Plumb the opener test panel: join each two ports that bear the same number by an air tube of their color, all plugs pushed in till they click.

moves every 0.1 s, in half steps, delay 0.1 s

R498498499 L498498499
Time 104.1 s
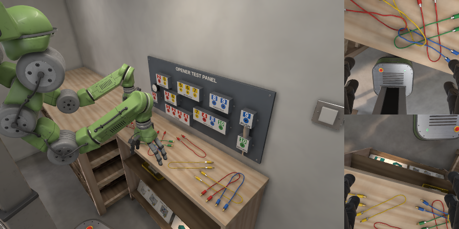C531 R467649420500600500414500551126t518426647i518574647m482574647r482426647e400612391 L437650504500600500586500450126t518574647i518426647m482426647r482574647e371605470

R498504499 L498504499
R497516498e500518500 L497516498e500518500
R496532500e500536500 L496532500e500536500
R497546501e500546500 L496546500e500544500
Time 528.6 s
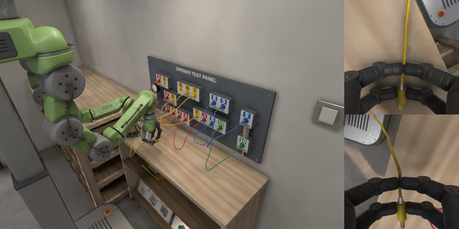C531 R465672471500600500548500588000t519491630i518505631m482511629r482488629e416633416 L424702526499600500401499483000t519507630i518495630m482489630r482512630e357637489

R477492515499480497500 L492472498500502500500
R461484526498464496500 L488454497500508500500
R450478538498450496500 L486440496501514498500
R449470547497442494500r500515492 L486428496503520499500
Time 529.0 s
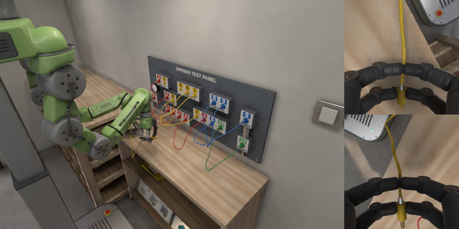C531 R459669475502600499530500595000t519491630i518505631m482511629r482488629e415632417 L423695526500600500401500487000t519507630i518495630m482489630r482512630e356637489

R455462548498436492500 L488420497502528501500
R469454549496434491500 L494418499503534502500
R484448546496434491500 L499418502503540502500
R503438546497438489500t500511493 L504418505506544501500
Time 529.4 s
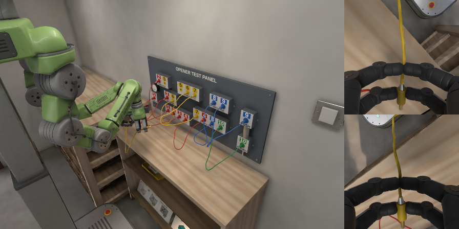C531 R452661486510600499482503598000t519491630i518505631m482511629r482488629e415627421 L421677526501600503400500510000t519507630i518495630m482489630r482512630e354634488

R521428543497446489500 L511420509508546502500
R535422539494458490500 L519424511509548501500
R548422533494468490500 L526428515509548501500
R559422530493476491500 L532428517509544501500
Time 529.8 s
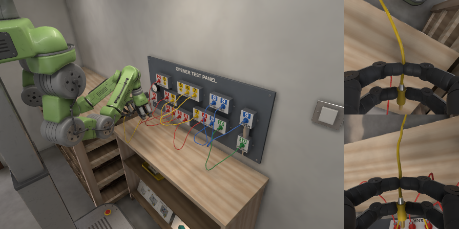C531 R457645496517598500448509585000t519492631i518505631m482511629r482488630e418617430 L424661528503600508410499543000t519507630i518495630m482489630r482512630e358627489

R565428527492482493500 L536428517510540499500
R572436524491490495500 L541430517510534499500
R576448524490496497500 L545430517509528501500
R576466529491500499500 L548430517508522502500
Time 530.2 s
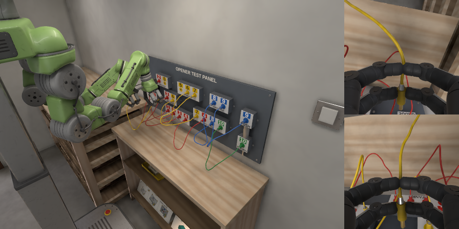C531 R473631502522598495439517578000t519492631i518505631m482511629r482488630e425603441 L433645532506599514425495566000t519507630i518495630m482489630r482512630e365618493

R573480534490502501500 L549434515506516501500
R567490535492502502500 L547440514504510500500
R557498534495502501500 L542448511503506502500
R537502524 L529460506503504502500
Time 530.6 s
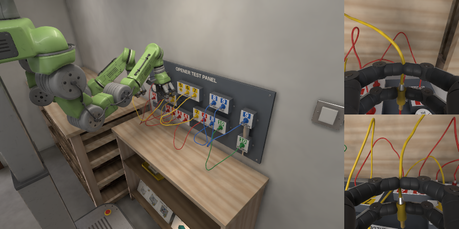C531 R488627509519597488440522577000t519492631i518505631m482511629r482488630e436593453 L443632536506598517433491574000t519507630i518495630m482489630r482512630e376607497

R520502514500500500500 L519472500
R507500504 L506484497
Re499466497 Le497468498
Le494472499
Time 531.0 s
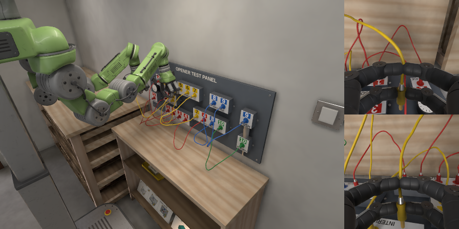C531 R493627512519597487440522577000t519492631i518505631m482511629r482488630e441591459 L447627537505598518434489575000t519507630i518495630m482489630r482512630e381601498

L498500499
Rm500486492 Le495470497
hold
Le493470496
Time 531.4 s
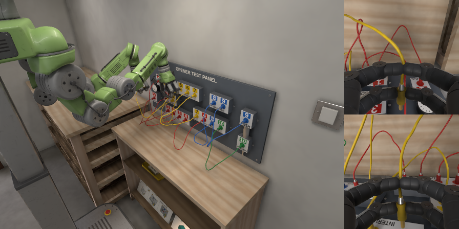C531 R493628512519597487440522577000t519492631i518505631m482511629r482488630e440587457 L447627537505598518434489575000t519507630i518495630m482489630r482512630e381601498

hold
R497498498
R502498504
R516500512
R523498516
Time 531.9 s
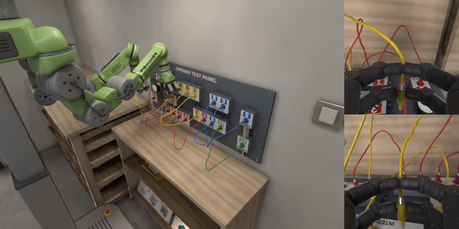C531 R493628513519597487440522577000t519492631i518505631m482511629r482488630e441587458 L447627537505598519434489575000t519507630i518495630m482489630r482512630e381601498

R519498516
R513498513
R509498508
R506496506
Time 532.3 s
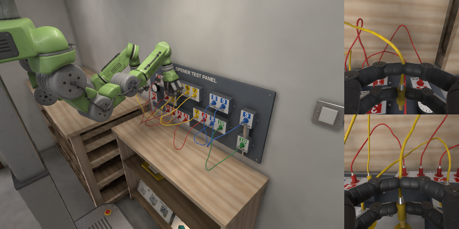C531 R498628516519597487440522577000t519492631i518505631m482511629r482488630e444585462 L448627537505598518434489575000t519507630i518495630m482489630r482512630e381601498

R507494504
R508490507
R507484509
R507480511
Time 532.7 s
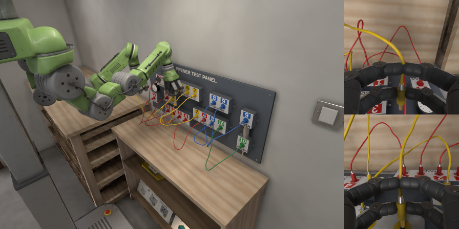C531 R498627517519597487440522577000t519492631i518505631m482511629r482488630e445584463 L447627536505598519434489575000t519507630i518495630m482489630r482512630e381601498

R505482508i500484489
R501480505
R502484504
hold
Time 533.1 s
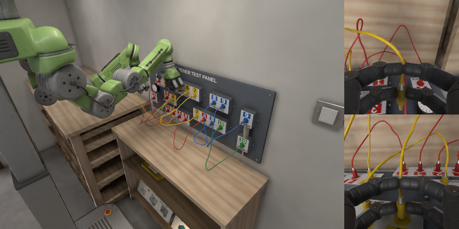C531 R499625519519597487440522577000t519492631i518505631m482511630r482488630e446581464 L447627537505598518434489575000t519507630i518495630m482489630r482512630e381601498

R502498501
R502502501r500515491
hold
hold
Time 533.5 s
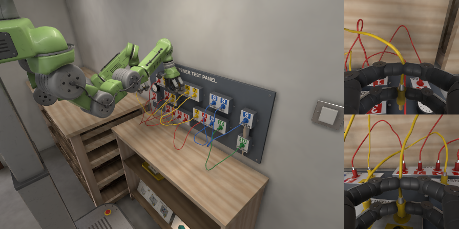C531 R499625519519597487440522577000t519492631i518505631m482511630r482488630e446582464 L447627537505598519434489575000t519507630i518496630m482489630r482512630e381601498

hold
hold
R504500498501494498500t500517487i500476480m500477484r500524483
R505500496502488497500t500524480i500468467m500469473r500532472
R504500498t500524478i500467465m500468471r500533470
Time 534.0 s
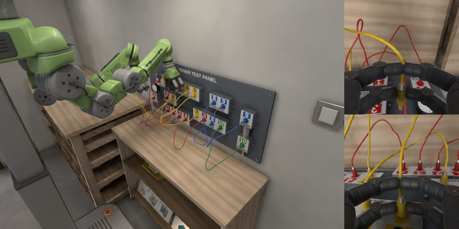C531 R499625519520597488439522576000t519492631i518505631m482511629r482488630e446582464 L447627537505598519434489575000t519507630i518496630m482489630r482512630e381601498

Rt500524479m500467471r500533471
R507496504
R509494508i500466466
R513492510
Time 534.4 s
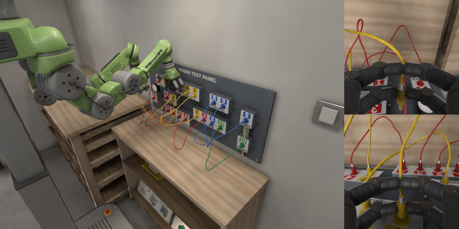C531 R500625518521597489436522574000t519493631i518505631m482510629r482489629e445583463 L447627537505598519434489575000t519507630i518496630m482489630r482512630e381601498

R516490512
R516490512i500466465
R513492510
hold
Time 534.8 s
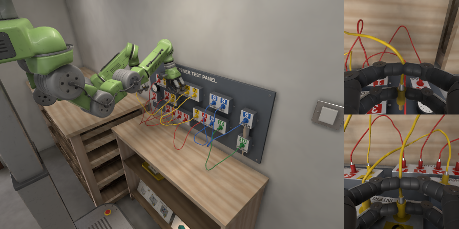C531 R501625519520597489436522574000t519493631i518505631m482510629r482489629e447582465 L447627536505598519434489575000t519507630i518496630m482489630r482512630e381601498

hold
hold
R505494503m500468472r500532472
R498498499t500517485i500475476m500475481r500525481
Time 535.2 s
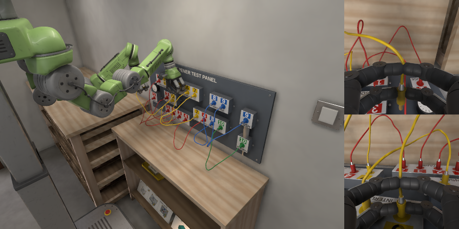C531 R501625519520597489436522574000t519493631i518505631m482510629r482489629e447582465 L447627536505598519434489575000t519507630i518496630m482489630r482512630e381601498

R497500498t500502494i500495492m500492494r500509494
R497498498t500491499i500511499m500506501r500495501
R495490497t499489500i500514500m500508501r500493501
R487478495t499489502i500516502m500509502r500493502
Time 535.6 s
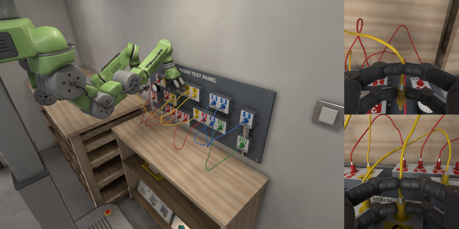C531 R501625519521597489436522574000t519490628i518506629m482511629r482487629e446583464 L447627537505598518434489575000t519507630i518496630m482489630r482512630e381601498

R473464479504498500500t500495501i500509501m500505501r500495501
R461460461510498499500t500500501i500502500m500502500r500499500 L498496496
R460472434518498497500i500499500m500499500 L505496491501500503500
R466490415524496498500t500501500m500499500r500501500 L520494489503500506500
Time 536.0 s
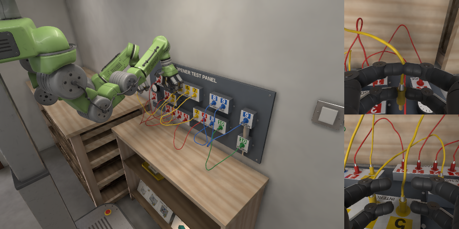C531 R496619516522597493436520574023t518481630i518520630m482519631r482481631e442583458 L448627537505598518434490575000t519507630i518496630m482489630r482512630e381601498

R487504404526496499500 L546494490508500510500e547468502
R506508404525498501500 L566494495509498512500e563454503
R520510412522500499500e492526454 L574498509507498511500e571452509
R521510424517500498500e495512465 L570500523506500506500e568460515
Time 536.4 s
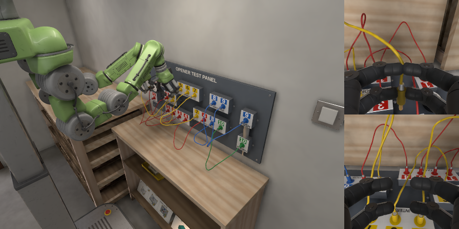C531 R492618497524596513434506575021t518482631i518518630m482518631r482482631e435596438 L456626535498597522435482574000t519507630i518496630m482489630r482512630e390595498

R515508446513500498500 L549500524503500502500
R507504465 L525498517
R498498483 L507498509
L498498503
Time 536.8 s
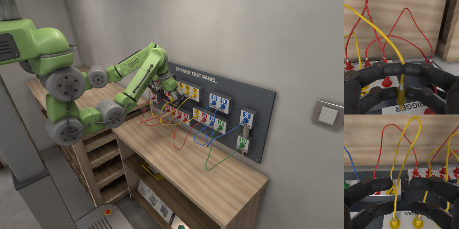C531 R497620485525594522434499575021t518482631i518518630m482518631r482482631e432602428 L468627540493597525435477573000t519507630i518496630m482489630r482512630e401588501

hold
R498500499
hold
hold
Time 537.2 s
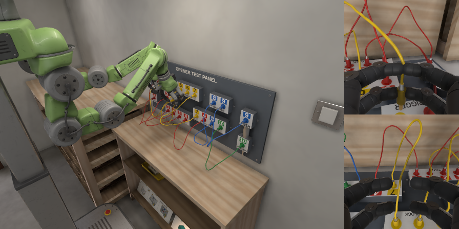C531 R497620485525594522434500575021t518482631i518518630m482518631r482482631e432602428 L468627540494597525435477573000t519507630i518496630m482489630r482512630e401588501

hold
L497498501
L507498509
L518496517
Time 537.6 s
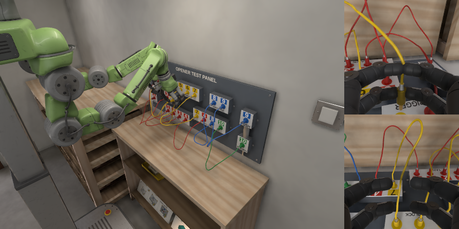C531 R497620485524595522434500575021t518482631i518518630m482518631r482482631e432602428 L468627540494597525435477573000t519507630i518496630m482489630r482512630e401588501

L519496518
L516498516
L511498513
L507498509
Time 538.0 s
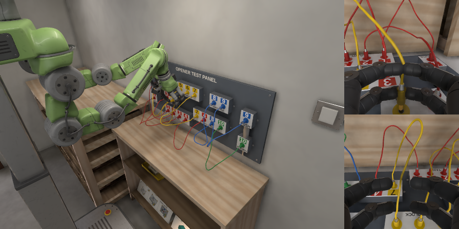C531 R497620485525595522434500575021t518482631i518518630m482518631r482482631e432602428 L473627545494597525435477573000t519507630i518496630m482489630r482512630e406586504

L504498505
L504496505
L504494505
L506490506
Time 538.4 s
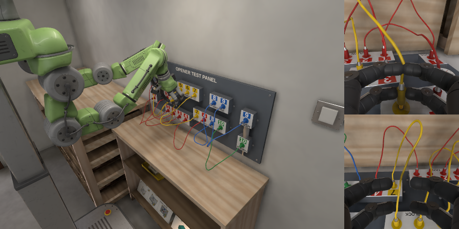C531 R496620484525594522434500575021t518482631i518518630m482518631r482482631e432602428 L474626545494597525435477573000t519507630i518496630m482489630r482512630e407585505

L508486507
L507486504
L505488503
L504492505
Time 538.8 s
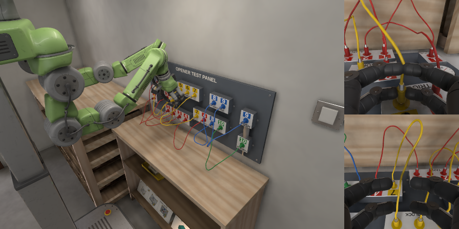C531 R497620485525595522434500575021t518482631i518518630m482518631r482482631e432602428 L475625546494597525435477573000t519507630i518496630m482489630r482512630e408584505

L501498505
L501500505
hold
L501500505
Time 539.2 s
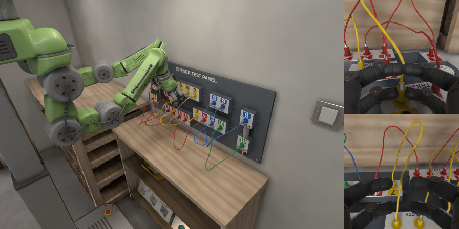C531 R496620484525594522434500575021t518482631i518518630m482518631r482482631e432602428 L475625546494597525435477573000t519507630i518496630m482489630r482512630e409584505

hold
Li500515490
Lt500488491i500518487m500518488r500481488
L500500504501502498500t500481485i500527476m500528478r500472478
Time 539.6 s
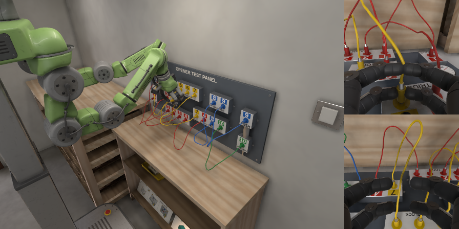C531 R496620484525594522434500575021t518482631i518518630m482518631r482482631e432602428 L475625546494597525435478573000t519507630i518496630m482489630r482511630e408584505

L500500504501506498500t500477480i500532468m500532471r500467470
L500500504m500533470
hold
L505496508t499478481m500533471
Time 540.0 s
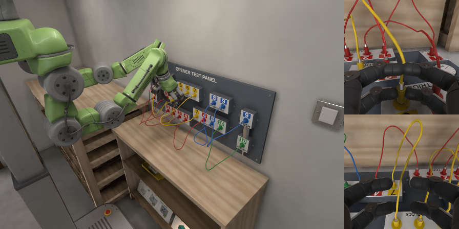C531 R497620485525594522434500575021t518482631i518518630m482518631r482482631e432602428 L475625546496597525437478574000t519506629i518496629m482489630r482511630e408585505

L509494512
L512492514
L513492517
L514492515
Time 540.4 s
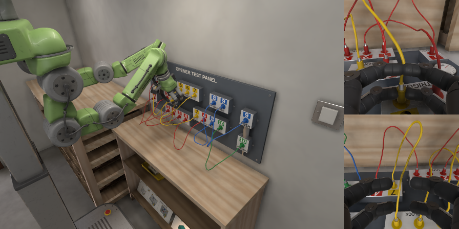C531 R496619484525594522434500575021t518482631i518518630m482518631r482482631e432602428 L476625547495597525437478574000t519506629i518496629m482489630r482511630e409584506

L511490513
hold
L511492513503500499500
hold
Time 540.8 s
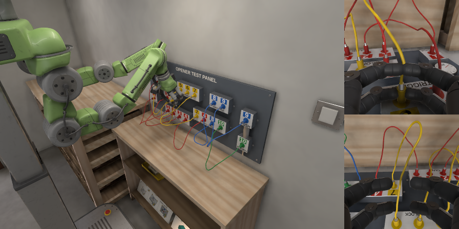C531 R496619484525594522434500575021t518482631i518518630m482518631r482482631e432602428 L476625547495597525437478574000t519506629i518496629m482489629r482511630e410583506

hold
R509506496499500502500 L503494506t500481483i500529473m500530474r500469474
R514512485498500503500 L496498500t500492493i500515488m500518488r500482488
R517520471495500504500 Lt500507500i500494499m500500498r500500498
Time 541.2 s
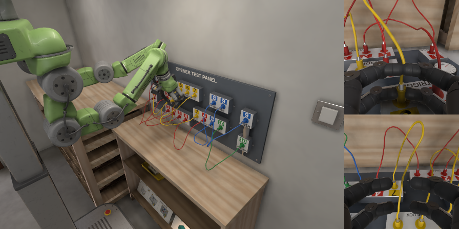C531 R497620483524595521434500575021t518482631i518518630m482518631r482482631e432602428 L476625547496597526437477574000t519506629i518496629m482489630r482511630e409584506

R518526457495500504500 L497496498t500512501i500486501m500493501r500507501
R517532447494500506500 L492486493t500513502i500483502m500491501r500508501
R517536440493500508500 L489474484498500499500t499510502i500485502m500492502r500508502
R512540440493500508500 L470462461497500494500t499503501i500495501m500497501r500503501
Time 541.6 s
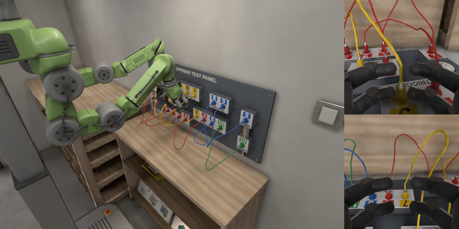C531 R502627474520596518434500575021t518482631i518518630m482518631r482482631e433603425 L475623546496597526437477574018t519518630i518483630m482483630r482517630e408584505

R505546440492500509500 L448458442497500489500t500499500i500500501
R494550443490500508500 L429482431496500484500i500503500m500501500r500499500
R484552449491500507500 L420512427492498482500r500499500e405550460
R474558457491500507500e490510489 L422542428491500483500e404560462
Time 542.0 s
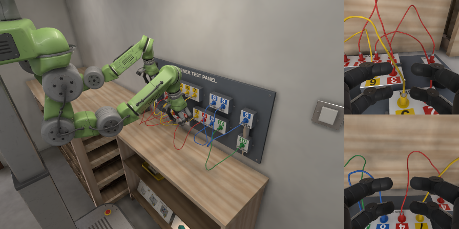C531 R503638461513598512434499575021t518482631i518518630m482518631r482482631e432605420 L465619534506597523435486575021t519518631i518481631m482481631r482519631e396588499

R466560464491500507500 L429560435491500488500
R465562465494500506500 L437576442492500493500
R465562468495500504500 L443580443492500498500
R467562469495500504500 L443584443489498503500
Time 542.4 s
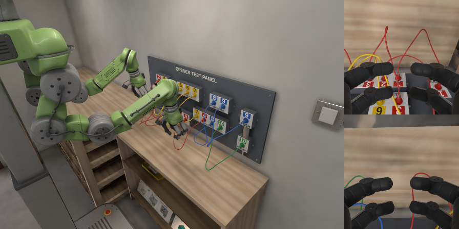C531 R496651452508599507434500575021t518482631i518518630m482518631r482482631e425610416 L450632520515597518434496575020t519518631i518482631m482481631r482518631e376603491

R467558469495500504500 L443582443488498505500
R468554472495500504500 L445580447489500507500
R472548477 L451570453489500510500
R480536483498500503500 L465552465492500509500
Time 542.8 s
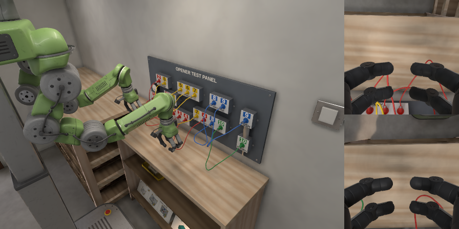C531 R489664446505600504434500575021t518482631i518518630m482518631r482482631e418615412 L439649508511599511434499575020t519518631i518482631m482481631r482518631e363615486

R486522489 L477534480494500506500
R494510494 L489516491
R497504498 L495504497
hold
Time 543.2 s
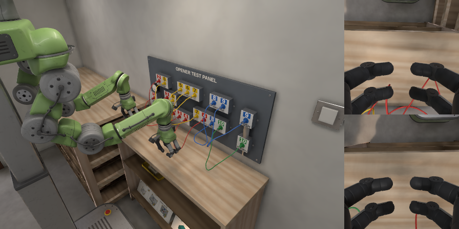C531 R487668444504600504434500575021t518482631i518518630m482518631r482482631e415618411 L435656504508599507434500575020t519518631i518482631m482481631r482518631e358618485

hold
hold
hold
hold
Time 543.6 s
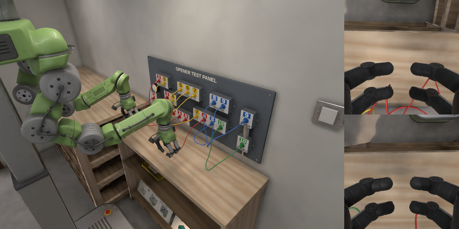C531 R487668444504600504434500575021t518482631i518518630m482518631r482482631e415618411 L435656504508599507434500575020t519518631i518482631m482481631r482518631e358618485

hold
hold
hold
hold
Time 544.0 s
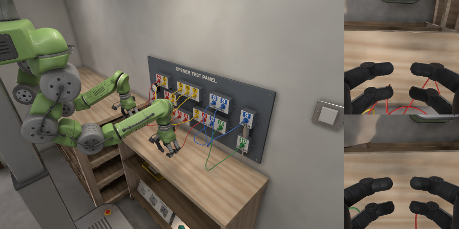C531 R487668444504600504434500575021t518482631i518518630m482518631r482482631e415618411 L435656504508599507434500575020t519518631i518482631m482481631r482518631e358618485

done
